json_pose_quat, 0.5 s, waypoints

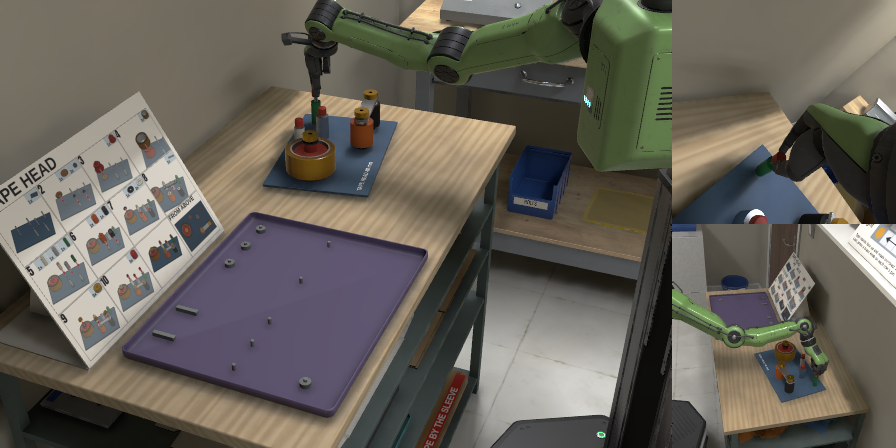R 518 -661 94, -1 0 -100, 5 -100 0, 5, tips 15 31 124, 16 58 125, 6 45 63, -10 43 56. Base. Camera 609 1204 918, -6 -84 -54, -100 8 -2
{"arm": {"position": [0.518, -0.661, 0.094], "rotation": [0.001, -1.000, -0.024, 0.003], "gripper": 0.005, "thumb": [0.015, 0.031, 0.124], "index": [0.016, 0.058, 0.125], "middle": [0.006, 0.045, 0.063], "ring": [-0.010, 0.043, 0.056]}, "base": [0.000, 0.000, 0.000]}

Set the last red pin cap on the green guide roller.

{"arm": {"position": [0.518, -0.660, 0.086], "rotation": [-0.002, -1.000, -0.020, 0.003], "gripper": 0.000, "thumb": [0.016, 0.041, 0.121], "index": [0.017, 0.049, 0.122], "ring": [-0.010, 0.042, 0.056]}}
